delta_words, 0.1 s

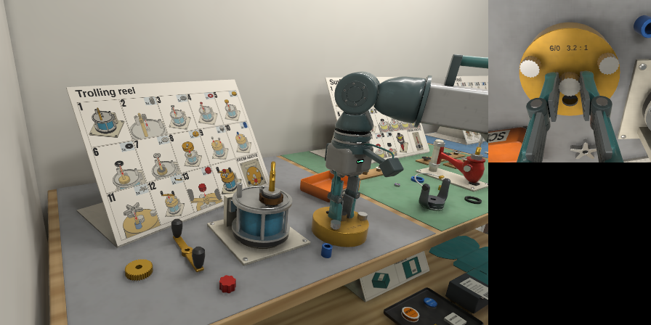R 200 288 577, 0 100 -1, -87 0 -50, 21. Base. Camera 336, 1 32 95, 100 -3 0

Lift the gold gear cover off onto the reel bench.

R down 1 tipaway 0 open 15 B500500500
